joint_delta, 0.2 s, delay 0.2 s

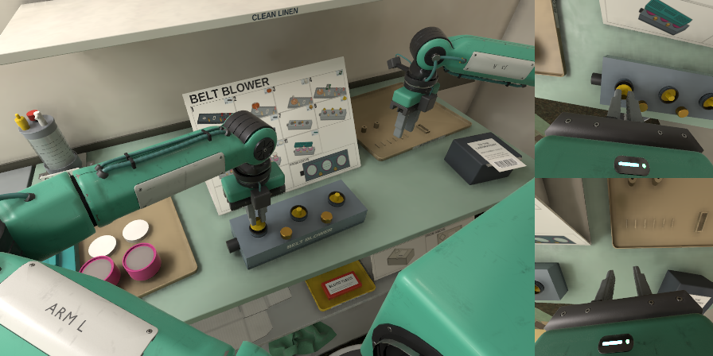R joints 81 67 -73 119 -89 99 49, 486 -338 121, -1 0 -100, 5 -100 0, 34. L joints 100 38 -99 121 95 -83 74, 465 118 94, 0 0 -100, -14 -99 0, 11. Torso joints 554. Base. Camera 96 294 610, 62 -35 -70, -52 -85 -4

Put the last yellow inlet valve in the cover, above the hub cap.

L496497496499490502503498 B500500500
